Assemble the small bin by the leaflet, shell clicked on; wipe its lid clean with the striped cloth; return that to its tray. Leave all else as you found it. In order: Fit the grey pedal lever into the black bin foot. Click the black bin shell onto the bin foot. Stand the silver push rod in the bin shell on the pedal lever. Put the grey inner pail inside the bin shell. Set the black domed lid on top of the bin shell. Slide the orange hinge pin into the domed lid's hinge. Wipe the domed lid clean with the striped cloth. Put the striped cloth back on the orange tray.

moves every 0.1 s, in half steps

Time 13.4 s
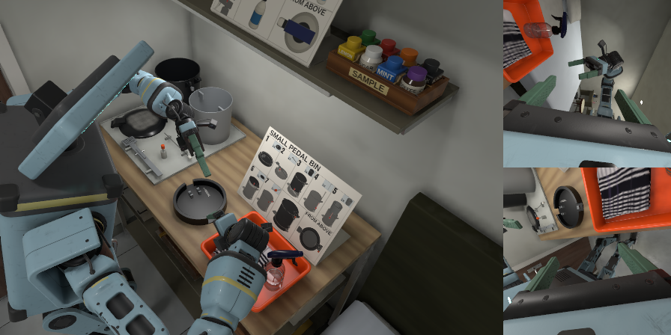C546 R486724400465578552548563439110e476684299 L473701443542521412489405472110e393691544

L405632523563540482500e462516515
L409628536562538486500e465514513
L415620548559536490500e465512511
L419610555557534491500e467512510
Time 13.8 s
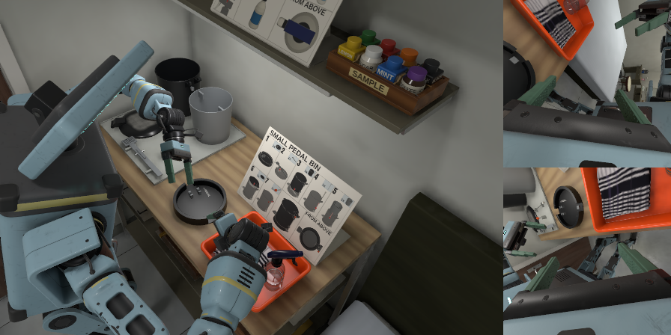C546 R486724400465578552548563439110e476684299 L451732452520561423462432437110e385694547

L426600562555534493500e467510510
L431592567552532494500e470510508
L438578571550528496500e470506506
L442570572547526498500e473506505
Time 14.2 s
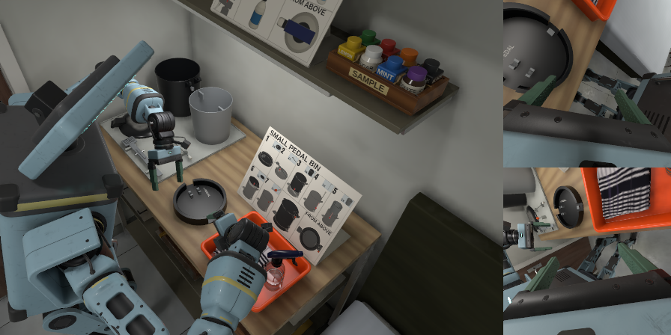C546 R486724400465578552548563439110e476684299 L438749465509583445446458427110e377696549

L449558571545524499500e474506505
L456548566541520500500e479506504
L460538563536518501500e479504504
L465530560533516501500e479504502
